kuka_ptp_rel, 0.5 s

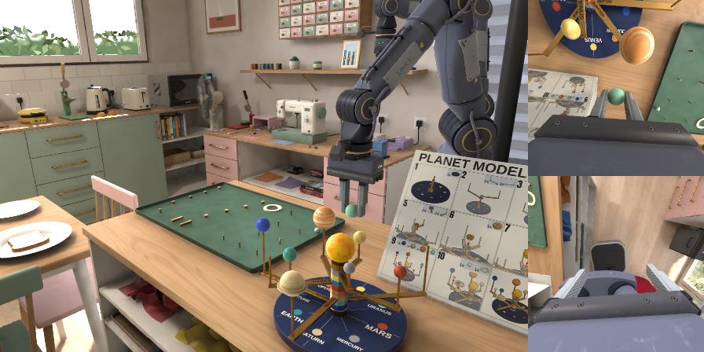R joints -19 6 15 91 -18 94 34, 353 -131 1247, 0 0 -100, 0 -100 0, 110. L joints 27 12 -33 105 -5 47 22, 257 534 993, 0 0 -100, 97 -23 0, 29. Torso joints 577. Base. Camera 37 1325 1317, 47 -84 -29, -88 -48 -3

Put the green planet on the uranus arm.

L: PTP_REL {A1 17.09, A2 -1.85, A3 -5.13, A4 -6.21, A5 9.06, A6 5.74, A7 -26.89}
L: GRIP(23.5)
